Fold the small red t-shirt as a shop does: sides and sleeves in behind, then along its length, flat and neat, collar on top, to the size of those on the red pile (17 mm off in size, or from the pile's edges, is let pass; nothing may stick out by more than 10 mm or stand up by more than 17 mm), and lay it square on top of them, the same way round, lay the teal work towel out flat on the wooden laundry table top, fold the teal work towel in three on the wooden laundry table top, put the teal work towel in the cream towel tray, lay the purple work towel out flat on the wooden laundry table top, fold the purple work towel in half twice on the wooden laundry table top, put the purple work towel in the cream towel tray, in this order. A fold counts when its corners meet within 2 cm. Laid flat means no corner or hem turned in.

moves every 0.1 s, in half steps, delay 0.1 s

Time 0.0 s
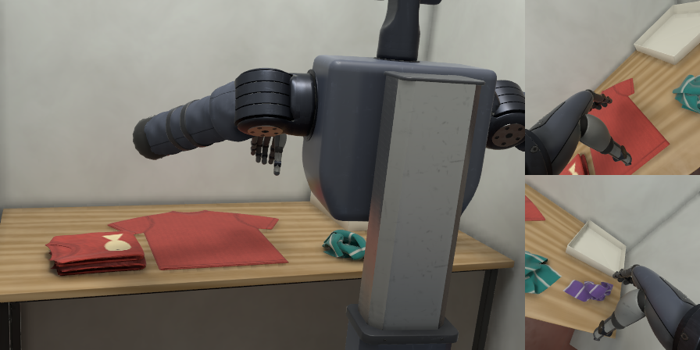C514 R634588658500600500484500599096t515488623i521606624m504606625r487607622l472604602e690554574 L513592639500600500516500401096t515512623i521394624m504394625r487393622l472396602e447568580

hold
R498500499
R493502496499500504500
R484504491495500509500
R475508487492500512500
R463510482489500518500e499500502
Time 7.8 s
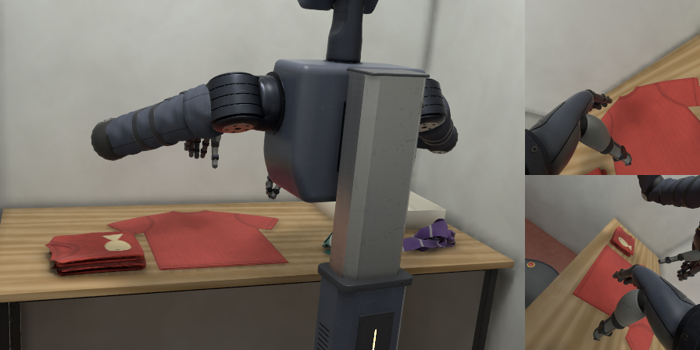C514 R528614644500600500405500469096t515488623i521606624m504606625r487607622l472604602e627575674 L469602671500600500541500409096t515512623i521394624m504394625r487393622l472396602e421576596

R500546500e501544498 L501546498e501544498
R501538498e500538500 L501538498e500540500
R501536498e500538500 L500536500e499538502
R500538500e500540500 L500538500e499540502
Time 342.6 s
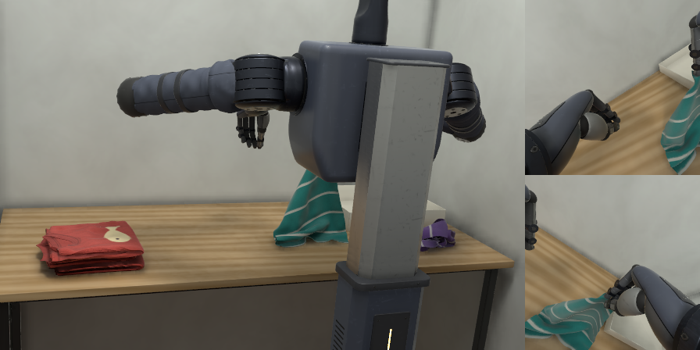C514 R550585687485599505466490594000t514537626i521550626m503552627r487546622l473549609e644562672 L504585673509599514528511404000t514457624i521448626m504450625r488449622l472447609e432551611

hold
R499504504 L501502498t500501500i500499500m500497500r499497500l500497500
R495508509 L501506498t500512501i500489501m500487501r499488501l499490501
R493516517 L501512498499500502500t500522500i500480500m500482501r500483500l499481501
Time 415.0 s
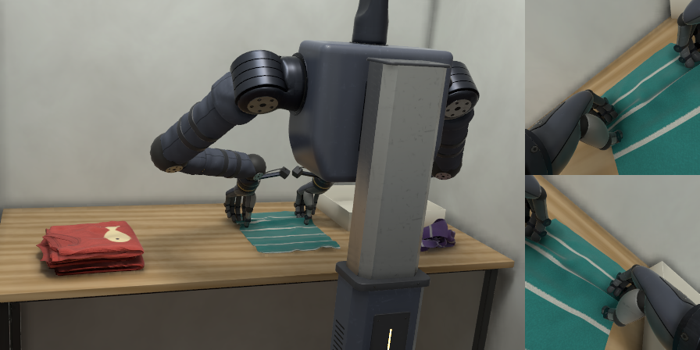C514 R543650714496600499462499593024t515525624i521564625m504566625r488564622l473565609e628587663 L498650698503600503531502405021t515472625i521436625m504436625r487436621l472434609e451583613

Rt500505500i500495500m500496501r500495500l500495500 Lt500494500i500505500m500505500r500505500l500505500
Rt500505500i500495500m500495500r500495500l500495500 Lt500494500i500505500m500505500r500505500l500505500
Rt499505500i500494500m500495500r500495500l500495500 Lt500494500i500505500m500505500r500505500l500505500
Rt499505500i500494500m500495500r500495500l500495500 Lt500493499i500505500m500505500r500505500l500506500
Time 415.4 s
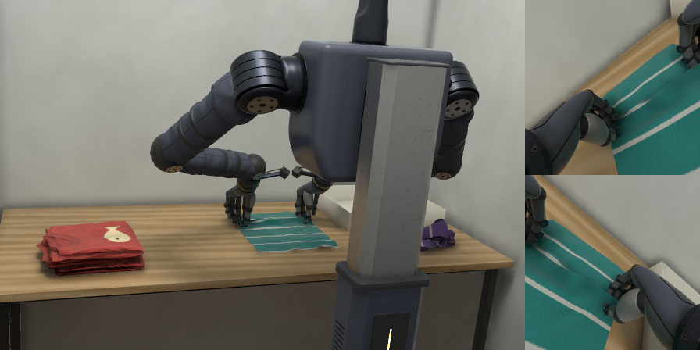C514 R543650714496600499462499593014t516530625i521558626m504561625r488558622l472560609e628587663 L498650698503600503531502405010t515467625i521441626m504442625r487442621l472440609e451583613

Rt500506500i500494500m500495500r500495500l500495500 Lt500493499i500506500m500505500r500505500l500506500
Rt500506500i500494500m500495500r500495500l500495500 Lt500493500i500506500m500506500r500505500l500506500
Rt500506500i500494499m500495500r500495500l500495500 Lt500495499i500508499m500506499r500505500l500506500
Rt500507499i500494498m500495500r500495500l500495500 Lt500498499i500509498m500507499r500505500l501505500
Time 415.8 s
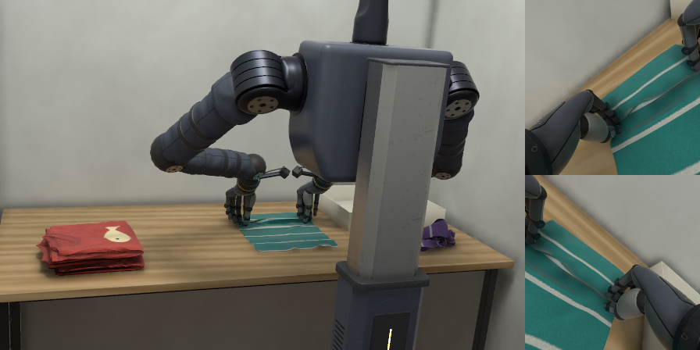C514 R543650714496600499462499593003t515535625i522552626m504555626r487551622l472552609e628587663 L498649698503600504531503405003t515464626i521446627m504446627r487449622l472448610e451583613

Rt500509499m500494500r500495500 Lt500491497i500506498m500504498r500505500
R500504500t500504499m500494500 Lt500485496i499506498m501504498
Rt500505499i499499500 Lt500479494i499508497m501504497
Rt500511497i498496499m501498499 Lt500480494m501505497
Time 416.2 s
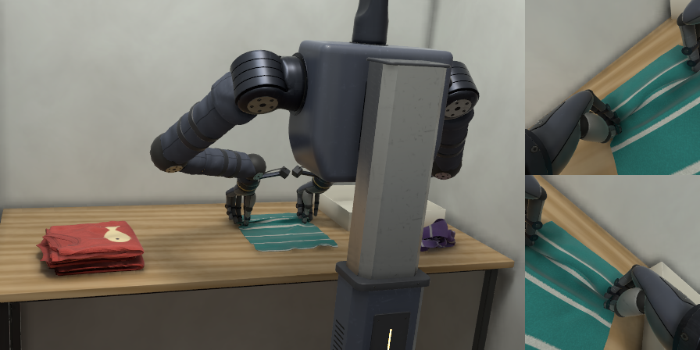C514 R543650714496600499462499593000t515535626i522551626m503550626r487547622l472549609e628587663 L498649698503600504531503405000t517463626i521448626m504447626r487453622l473451609e451583613

Rt501517495i498493498m501497498
Rt501520493i499490496m501496497
Li498510496m500506497
hold
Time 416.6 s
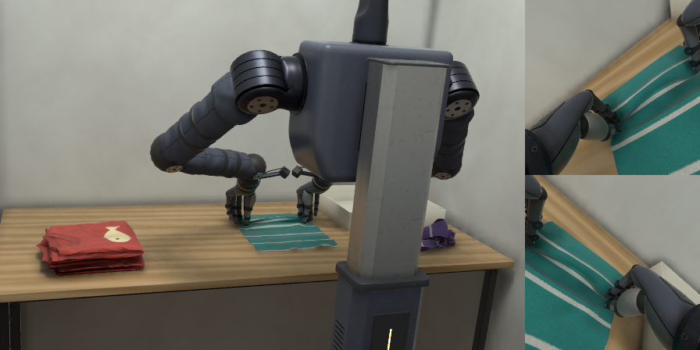C514 R543650714496600499462499593000t515536626i521550625m504551626r487547622l472549609e628587663 L498649698503600504531503405000t517462626i522447626m504447626r487453622l473451609e451583613

L499506498
R501504498
L499504498
R502504499 L499504496
R502504499
hold
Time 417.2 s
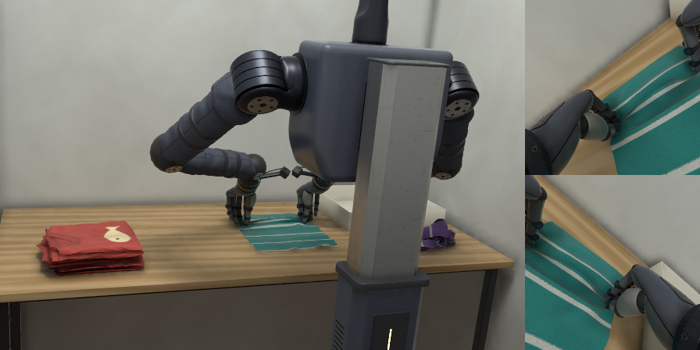C514 R543650714496600499462499593000t515536626i522549625m504551626r487547622l472549609e628587663 L498649697503600504531503405000t517461626i521447626m504447626r487453622l473451609e451583613

R503504497
L499504496
hold
R502504499
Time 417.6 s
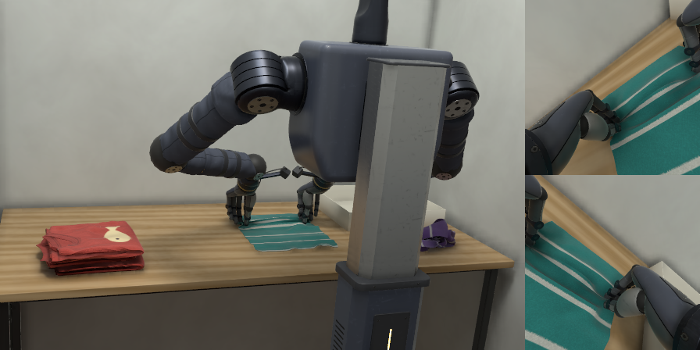C514 R543650713496600499462499593000t515536626i522549625m504551626r487547622l472549609e629587662 L498649697503600504531503405000t517461626i521447626m504447626r487453622l473451609e451583613

L499504498
R502504499
L501504496
R502504499
hold
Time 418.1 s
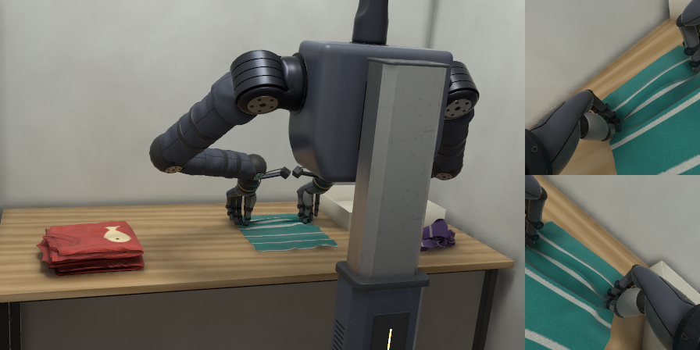C514 R543650713496600499462499593000t515536626i522549625m504551626r487547622l472549609e629587662 L498649697503600504531503405000t517461626i521447626m504447626r487453622l473451609e451583613

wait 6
R502500499 L499502498
R503496497502500501500 L499498496
R501490496504500501500 L502490494502500501500
R502482492506500502500 L503484490506500502500
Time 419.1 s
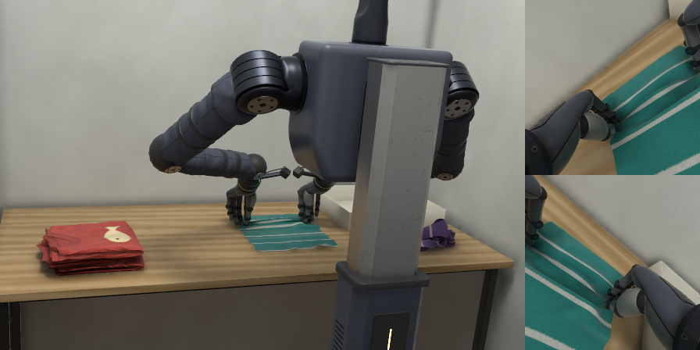C514 R543649712496600500463498593000t515536626i522549625m504551626r487547622l472549609e630587662 L498649696503600504531503405000t517461625i521447626m504447626r487453622l473451609e451583612

R504474486509500505500 L504476486508500502500
R505470483511500507500 L505470483510500503500
R506468477511500507500e527496491 L508466479512500503500
R507464473513500506500e530494489 L509464474514500504500
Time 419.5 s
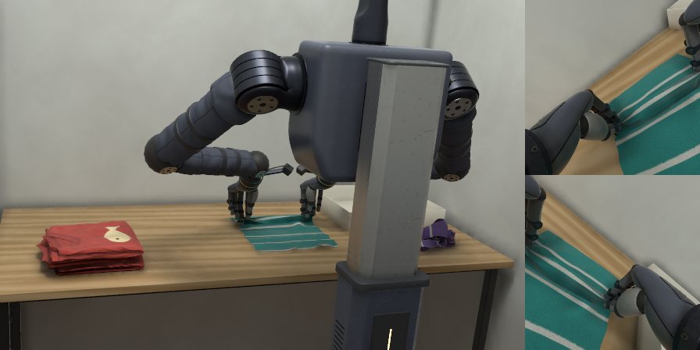C514 R544644710492599507463491592000t515536626i522549625m504551626r487547622l472549609e633587660 L499643693501599510531509405000t517461625i521447626m504447626r487453622l473451609e448583610

R510466470515500506500e531498486 L508466469515500504500
R511470466515500506500 L509470465515500504500
R510476461515500506500 L510478461515500504500e488504476
R510482461515500506500 L512482462515500504500e490506477
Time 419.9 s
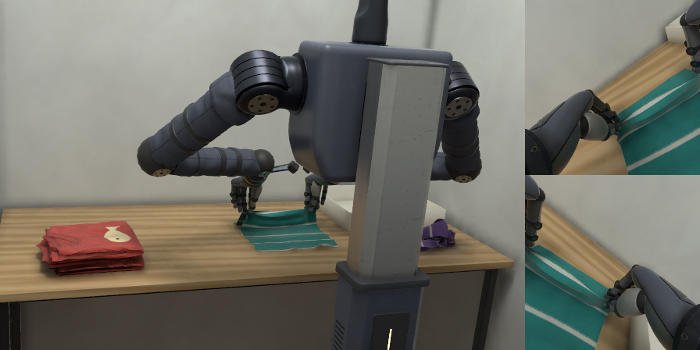C514 R546636702487597519464478590000t515536626i522549625m504551626r487547622l472549609e641587656 L501636686498597523530522407000t517461625i521447626m504447626r487453622l473451609e445584604

R511488459515500506500 L513488458515500504500e495512474
R514490456515500506500 L512490456515500506500e495514472
R514492454515500506500 L513492454517500507500e497514472
R513496454515500506500 L514496454517500505500
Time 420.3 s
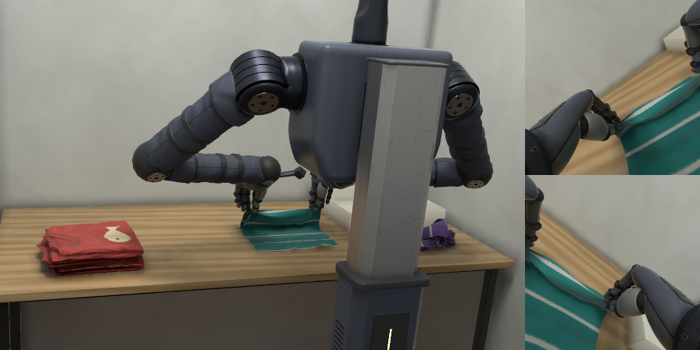C514 R549633693483594530465466587000t515536626i522549625m504551626r487547622l472549609e647590649 L504633677494594534529535411000t517461625i521447626m504447626r487453622l473451609e443586598

R513500454515500506500 L514500454514500504500
R513502454513500506500 L514504456512500503500
R514506456511500505500 L514508456511500505500
R514510456511500505500 L514510456511500505500
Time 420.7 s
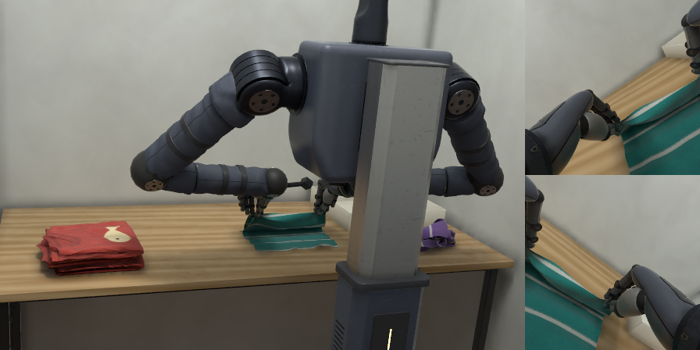C514 R551633684479590539467456583000t515536626i522549625m504551626r487547622l472549609e651592642 L507633667491590543528544415000t517461625i521447626m504447626r487453622l473451609e444590591

R514514456511500505500 L513512458512500503500e506514479
R513516458509500505500 L512514458512500503500e506512479
R513520460508500502500 L511520459510500503500e508514477
R510522461508500502500 L512524462508500502500e510516478
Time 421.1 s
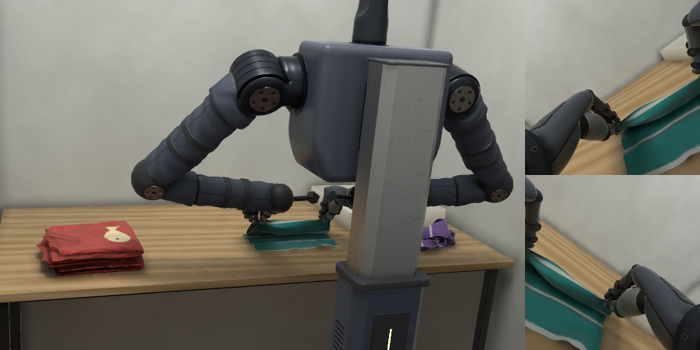C514 R554636675476586545468449580000t515536626i522549625m504551626r487547622l472549609e654594635 L509636659489585551527552419000t517461625i521447626m504447626r487453622l473451609e446593586

R509526465508500502500 L512526464505500504500e512516480
R509530467 L509528467503500503500e511514482
R507530473502500501500 L507530473e510512486
R506528479 L506530479
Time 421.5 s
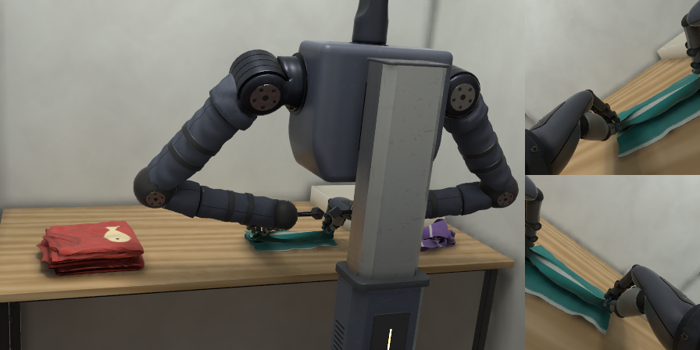C514 R556642668475584548469446578000t515536626i522549625m504551626r487547622l472549609e655596629 L511642652488584553526555420000t517461625i521447626m504447626r487453622l473451609e448596583

R504524485 L504524485
R503520488 L503520488
R502514492 L502514492
R501508496 L501508496
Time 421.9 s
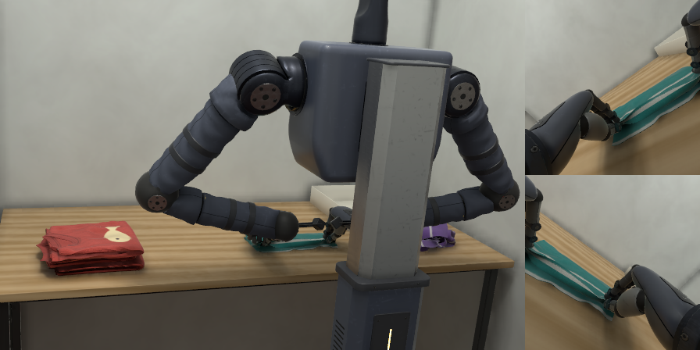C514 R557647665475584549469446578000t515536626i522549625m504551626r487547622l472549609e655597627 L512647649488584553526554420000t517461625i521447626m504447626r487453622l473451609e449598581

R501504498 L501504498
hold
hold
hold
R500498500494500498500t501518494i499493497m500497498r500502500l500501500 L500498500496500499500t500485495i500509497m501504498r500498500l499499500
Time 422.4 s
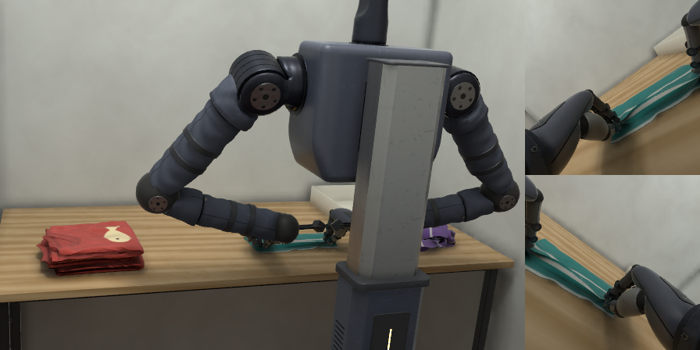C514 R557647665475584548469446578000t515536626i522549625m504551626r487547622l472549609e655597627 L512647649488584553526554420000t517461625i521447626m504447626r487453622l473451609e450598581

R501498502488500497500t500506498i499504501m499507500r499511501l498510502 L500498500489500495500t499497497i500498499m500495499r500491501l498491501
R502496501485500494500t500489499i500519501m500517500r499521501l498522501e504490518 L501496498483500493500t498514499i500482501m500487499r499479502l498478501
R503494497482500491500t500481499i500524501m500520500r499523500l500523500 L502494494479500494500t498521499i499478499m500483499r500472501l500476500
R502492494478500490500i500522499r501515499 L502492494479500494500t499521500i500481499m500481500r501480500l501484499
